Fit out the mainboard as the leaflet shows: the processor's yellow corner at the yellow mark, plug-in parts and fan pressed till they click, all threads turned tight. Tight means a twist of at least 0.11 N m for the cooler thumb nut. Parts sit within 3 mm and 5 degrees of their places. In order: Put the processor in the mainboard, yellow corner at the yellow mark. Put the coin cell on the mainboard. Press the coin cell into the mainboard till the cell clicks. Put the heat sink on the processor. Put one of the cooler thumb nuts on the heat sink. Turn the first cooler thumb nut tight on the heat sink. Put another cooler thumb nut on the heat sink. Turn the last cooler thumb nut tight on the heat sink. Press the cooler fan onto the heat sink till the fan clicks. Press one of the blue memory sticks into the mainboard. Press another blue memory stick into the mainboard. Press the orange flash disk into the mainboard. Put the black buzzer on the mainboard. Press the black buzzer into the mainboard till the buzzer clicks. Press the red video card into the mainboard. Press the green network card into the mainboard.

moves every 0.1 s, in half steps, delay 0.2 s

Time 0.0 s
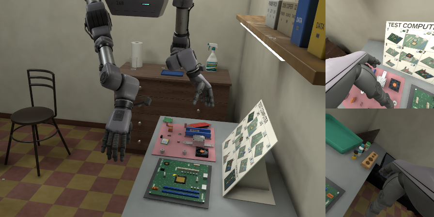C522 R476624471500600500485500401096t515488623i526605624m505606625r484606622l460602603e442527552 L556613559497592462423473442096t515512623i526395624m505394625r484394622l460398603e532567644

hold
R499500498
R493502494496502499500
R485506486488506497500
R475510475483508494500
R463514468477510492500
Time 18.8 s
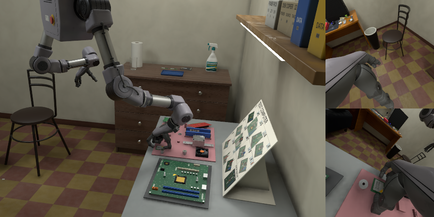C522 R509674560501600499405501531028t516518608i524578610m505544574r489540566l473537559e464591538 L387640712530592525595473487096t515512623i526395624m505394625r484394622l460398603e344594635

hold
Rt500502500
hold
Rt500502501
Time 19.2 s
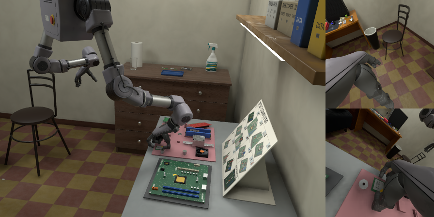C522 R509674560501600499405501531024t516522608i524578610m505544574r489540566l473537559e464591538 L387640712530592525595473487096t515512623i526395624m505394625r484394622l460398603e344594635

Rt500498500i500498499
Rt500501500i500495499m500500497r500500497l500501498
Rl500500497
R500498500t500502500i500496499m500500497r500500497
R502494500t500502500i500496499m500500497r500500497l500500498
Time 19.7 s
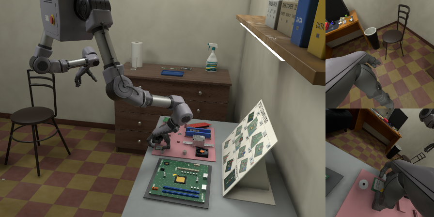C522 R509674560500600499405501531023t516522608i524577610m505544573r489540565l473538558e464591538 L387640712530592525595473487096t515512623i526395624m505394625r484394622l460398603e344594635

R502488500t500502500i500496499m500500497r500500497l500500498
R502482500m500500497r500500497l500500498
R500472500t500502500i500498500m500500497r500500497l500501498
R502458500500504500500t500497501i500499501m500500506r500500506l500500505
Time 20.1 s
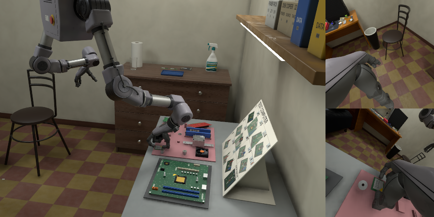C522 R509672561501600499405501531019t516524608i523573609m505544569r489540561l473537555e464591536 L387640712530592525595473487096t515512623i526395624m505394625r484394622l460398603e344594635

R509458506500520500500t500500501i500496501
R513474507500530500500t500502500i500496500
R507492506500522500500i500495500
Rt500503500i500495500
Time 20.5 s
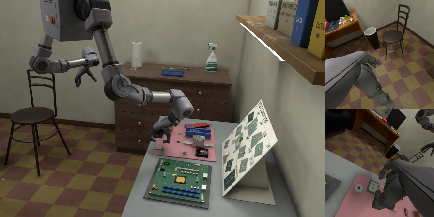C522 R510665561501600499408501539018t516524609i523570610m505543574r489540565l473537559e464587529 L387640712530592525595473487096t515512623i526395624m505394625r484394622l460398603e344594635

Ri500495500
Ri500495500
Rt500502500i500495500
R500500500t500503500i500495500
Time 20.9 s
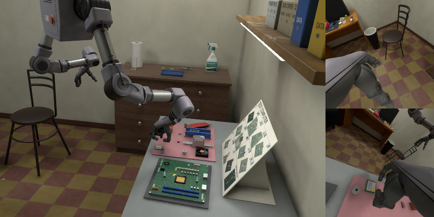C522 R510665562501600499411501545011t516528609i522564609m505544574r489540566l473537560e464587529 L387640712530592525595473487096t515512623i526395624m505394625r484394622l460398603e344594635

Rt499503500i499495500
Rt499504500i499495500
Rt500504500i500495500
Rt500504500i499495500
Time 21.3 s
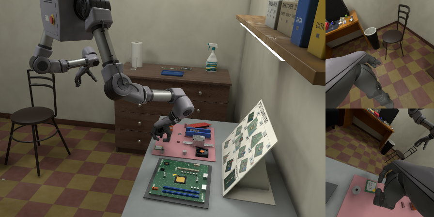C522 R510665562501600499411501545005t516530609i522557610m505544574r489540566l473537560e464587529 L387640712530592525595473487096t515512623i526395624m505394625r484394622l460398603e344594635

Rt500504500i499495500
Rt500504500
R500500500500504500500t500500499i501507500
R500498500500516500500t500495500i501511500
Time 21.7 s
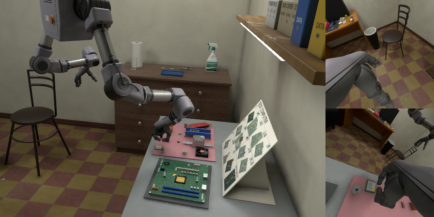C522 R510665562501600499411501545000t515535609i521552610m505544574r489540566l473537560e464587529 L387640712530592525595473487096t515512623i526395624m505394625r484394622l460398603e344594635

R500496498500530500500t500491500i501514500
R501494494500552500500t500489501i501512500
R501494494500568500500t500488500i501511500
R502492492502578499500t500488500i501511500
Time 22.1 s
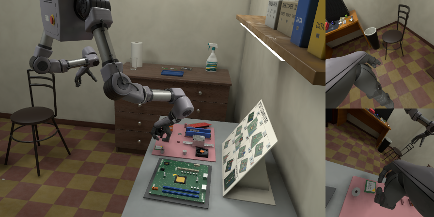C522 R510664562501600499418501557008t515530609i522563610m505544574r489540566l473537560e463584523 L387640712530592525595473487096t515512623i526395624m505394625r484394622l460398603e344594635

R501492494502578499500t500490501i501509501
R501492494502580499500t500494500
R501492496502580499500
R501492494502580499500i500501500
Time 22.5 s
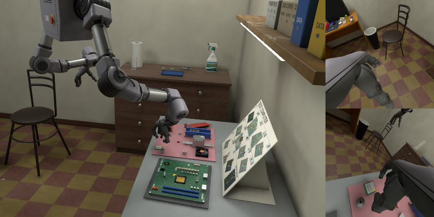C522 R511663560500600498459502591029t515516609i524576610m505544574r489540566l473537560e460573508 L387640712530592525595473487096t515512623i526395624m505394625r484394622l460398603e344594635

R501496494502578499500
R501504496502568499500
R500510498502552499500
R500508500500528498500
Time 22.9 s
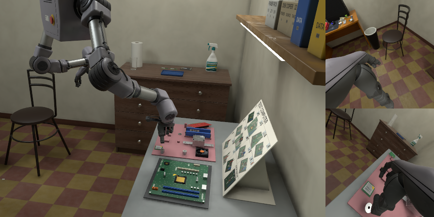C522 R511661559500600499513501599031t515515609i524578610m505544574r489540566l473537560e453566500 L387640711530592525595473487096t515512623i526395624m505394625r484394622l460398603e344594635

hold
hold
R500500500500500500500
R498504500
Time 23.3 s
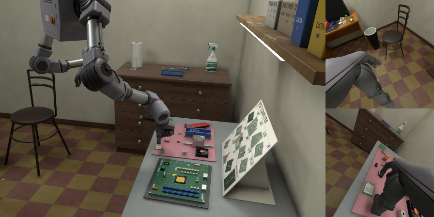C522 R511663559501600499530500595031t515515609i524578610m505544574r489540566l473537560e450567500 L387640712530592525595473487096t515512623i526395624m505394625r484394622l460398603e344594635

R495518503
R493534504
R490540506500500502500
R493540504
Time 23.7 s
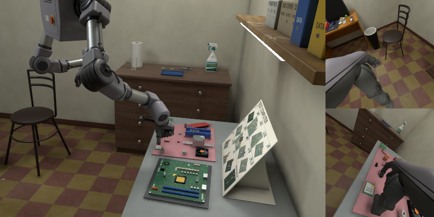C522 R511665559500600500531500595031t515515609i524578610m505544574r489540566l473537560e448571503 L387640711530592525595473487096t515512623i526395624m505394625r484394622l460398603e344594635

R498534501
R498526500
R498516500
R500510500
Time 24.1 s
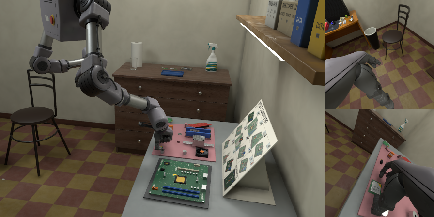C522 R509673560499600499531501595031t515515609i524578610m505544574r489540566l473537560e446577508 L387640712530592525595473487096t515512623i526395624m505394625r484394622l460398603e344594635

hold
Ri500501501
hold
Rt500500501i500502502
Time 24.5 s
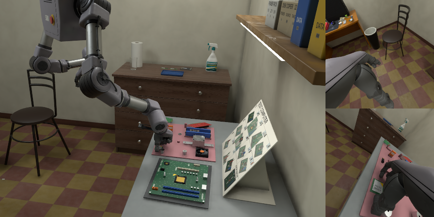C522 R509674560500600500530500595031t515515608i524577609m505544574r489540566l473537560e446577509 L387640712530592525595473487096t515512623i526395624m505394625r484394622l460398603e344594635

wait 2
Rt500502500i500499501
Rt500505500i499495500
hold
Ri500495500
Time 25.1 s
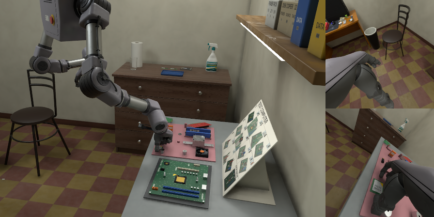C522 R509674560499600500530500595030t515516609i524577610m505544574r489540566l473537560e446577509 L387640712530592525595473487096t515512623i526395624m505394625r484394622l460398603e344594635

Rt500505500i500495500
hold
Ri500496501
Rt500503500i500496501
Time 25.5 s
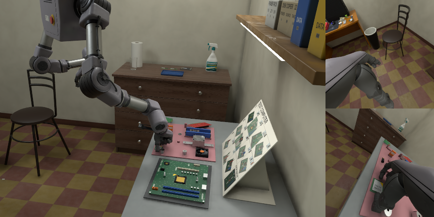C522 R510674560500600499530501595021t516521608i523570609m505544574r489540566l473537560e446577509 L387640712530592525595473487096t515512623i526395624m505394625r484394622l460398603e344594635

Rt500498500i500500501
Rt500501499i500498499m500500498r500500498l500500499
Rt500503499i500497499m500500497r500500497l500500497
Ri499496499m500500497
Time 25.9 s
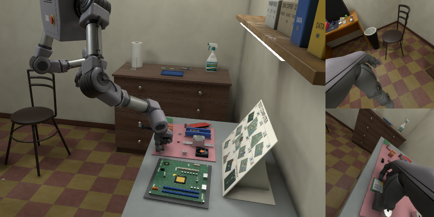C522 R510674560500600500530501595020t515521608i523568609m505544574r489540566l473537559e446577509 L387640712530592525595473487096t515512623i526395624m505394625r484394622l460398603e344594635

Rt500504500m500500497r500500497
Rm500500497r500500497l500500498
Rm500500497l500500498
Rm500500497r500500497l500500498
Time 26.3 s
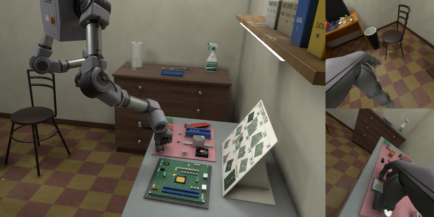C522 R510674560500600499531501595019t515522608i523569609m505544570r489540562l473537556e446577509 L387640712530592525595473487096t515512623i526395624m505394625r484394622l460398603e344594635

hold
Rm500500497r500501497l500501498
R498500500
R498496500
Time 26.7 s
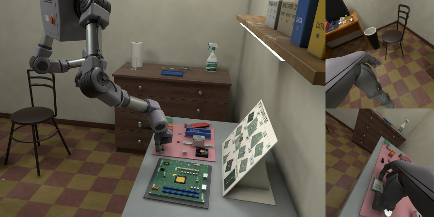C522 R510674560499600499531501595019t515522608i523569609m505544567r488541559l473538554e446577509 L387640712530592525595473487096t515512623i526395624m505394625r484394622l460398603e344594635

R498492500
R500486498m500501499r500501499l500501499
R500482498
R502478500
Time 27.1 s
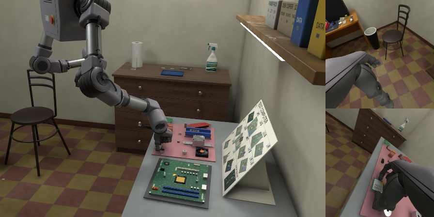C522 R509672560499600499531501595019t515522609i523568609m505544565r488542557l473539553e446576507 L387640712530592525595473487096t515512623i526395624m505394625r484394622l460398603e344594635

R500468500
R498462491499494498500
R493460463494478492500
R489468437487462486500
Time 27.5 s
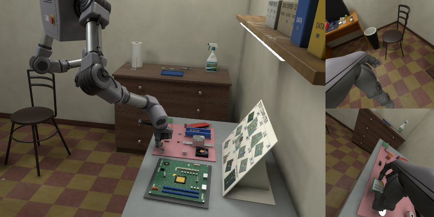C522 R509666559500600499529501596019t515522609i523568609m505545564r488542557l472539552e447571503 L387640712530592525595473487096t515512623i526395624m505394625r484394622l460398603e344594635

R485476420482448483500
R483482413482444481500
R482486415482444481500
R484488424484452483500
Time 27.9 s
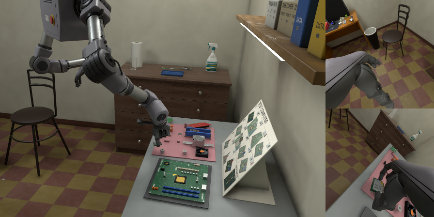C522 R507661544514599490497511599019t515522609i523568609m505545564r488542557l472539552e456553492 L387640712530592525595473487096t515512623i526395624m505394625r484394622l460398603e344594635

R488492448488466489500
R496496468493480494500
R499498487497490497500
hold
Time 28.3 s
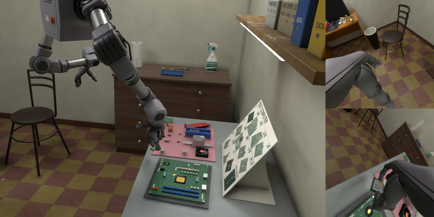C522 R505659532526596487473520594019t515522609i523568609m505545564r488542557l472539552e465540490 L387640712530592525595473487096t515512623i526395624m505394625r484394622l460398603e344594635

R500500500
hold
hold
B499498502
B494491510
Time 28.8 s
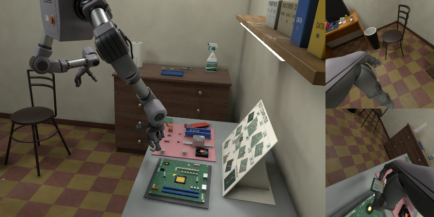C522 R505659532527595487472521594019t515522609i523568609m505545564r488542557l472539552e465539490 L387640712530592525595473487096t515512623i526395624m505394625r484394622l460398603e344594635

B486479524
B478466539
B472455550
B470450555
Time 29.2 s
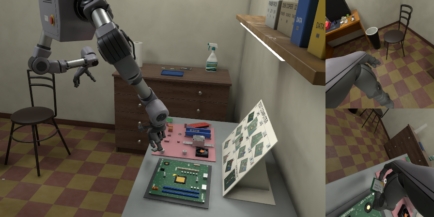C522 R508659531527595488468521592019t515522609i523568609m505545564r488542557l472539552e473539485 L383640705529592526596473491096t515512623i526395624m505394625r484394622l460398603e343594623

B470450555
B473456550
B478465540
B485477527
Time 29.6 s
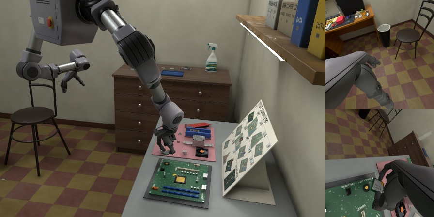C522 R522659525529595492454521586019t515522609i523568609m505545564r488542557l472539552e493539475 L371640678524592530596473506096t515512623i526395624m505394625r484394622l460398603e344594591

B494491511
hold
hold
hold
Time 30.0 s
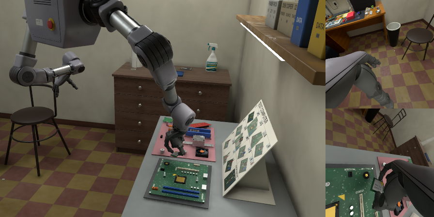C522 R527659523529595494448521583019t515522609i523568609m505545564r488542557l472539552e500539473 L367640666522592532595473512096t515512623i526395624m505394625r484394622l460398603e345594581

hold
hold
R501500496500498502500
R503504478499488506500
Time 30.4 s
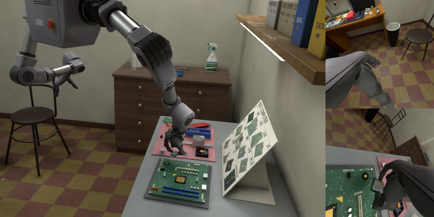C522 R527659524529595494448521583019t515522609i523568609m505545564r488542557l472539552e499539473 L367640667522592532596473512096t515512623i526395624m505394625r484394622l460398603e345594582

R509506457497474512500
R514508427497456522500
R518510405497442528500
R519514393498434532500t501504498
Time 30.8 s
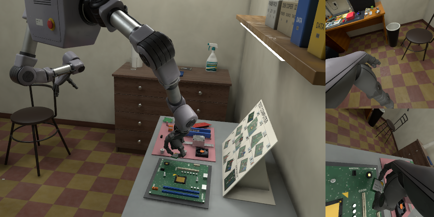C522 R528660518524597496437519576019t515522609i523568609m505545564r488542557l472539552e503539475 L367640667522592532596473512096t515512623i526395624m505394625r484394622l460398603e345594582

R516518395498436534500
R508528428498456526500
R502536466497478514500
R499530489
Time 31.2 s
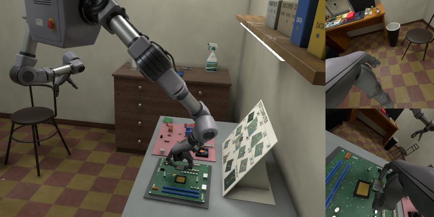C522 R531663497503600501409503541019t516522609i523568610m505545564r488542557l472539552e498558482 L367640667522592532596473512096t515512623i526395624m505394625r484394622l460398603e345594582

R499512498496498501500
R500502498
hold
hold
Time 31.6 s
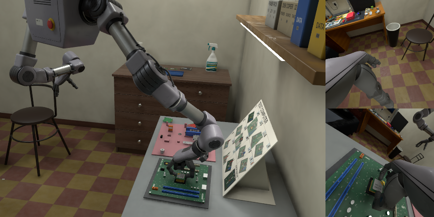C522 R530667495500600500407500536019t516522608i523569610m505545564r488542557l472539552e497564486 L367640667522592532596473512096t515512623i526395624m505394625r484394622l460398603e345594582

R498506500500500498500
R498512500
R498516500
R500514502502500500500
